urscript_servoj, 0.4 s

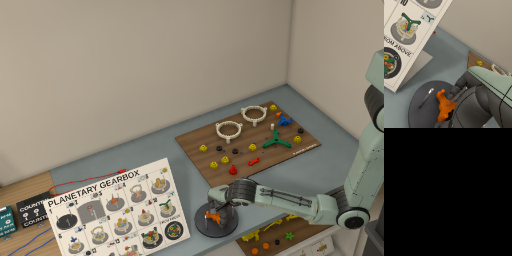R joints -69 0 111 -30 -89 59, 328 401 35, -2 8 -100, 99 11 -1, 33, tips 20 20 149, 20 90 150, 8 54 76, -13 52 67. Torso joints 668. Base. Camera -620 694 1271, 75 -18 -64, -30 -95 -8
servoj([-1.2091, 0.0065, 1.9327, -0.5213, -1.5493, 1.0323])
rq_move(183)
set_thumb([0.020, 0.020, 0.149])
set_index([0.020, 0.090, 0.150])
set_middle([0.008, 0.054, 0.076])
set_ring([-0.013, 0.052, 0.067])
set_torso([0.668])
set_base([0.000, 0.000, 0.0000])

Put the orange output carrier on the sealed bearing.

rq_move(167)
set_thumb([0.020, 0.015, 0.149])
set_index([0.020, 0.095, 0.150])
set_middle([0.008, 0.053, 0.082])
set_ring([-0.013, 0.050, 0.072])
set_base([0.000, 0.000, -0.0004])
